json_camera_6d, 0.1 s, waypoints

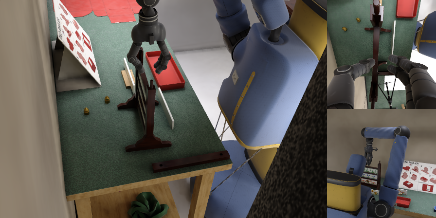R -48 -146 1243, 0 73 68, 97 -15 17, 34, tips 0 -29 177, 15 28 178, -15 28 178. Base. Camera 1010, 6 -74 -67
{"arm": {"position": [-0.048, -0.146, 1.243], "rotation": [-0.226, -0.663, 0.714, 0.974, -0.150, 0.169], "gripper": 0.034, "thumb": [0.000, -0.029, 0.177], "index": [0.015, 0.028, 0.178], "middle": [-0.015, 0.028, 0.178]}, "base": [0.000, 0.000, 0.000]}

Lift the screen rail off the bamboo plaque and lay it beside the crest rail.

{"arm": {"position": [-0.062, -0.136, 1.242], "rotation": [-0.224, -0.665, 0.713, 0.974, -0.142, 0.174], "gripper": 0.033, "thumb": [0.000, -0.029, 0.176], "index": [0.015, 0.027, 0.178], "middle": [-0.015, 0.027, 0.178]}, "base": [0.000, 0.000, 0.001]}
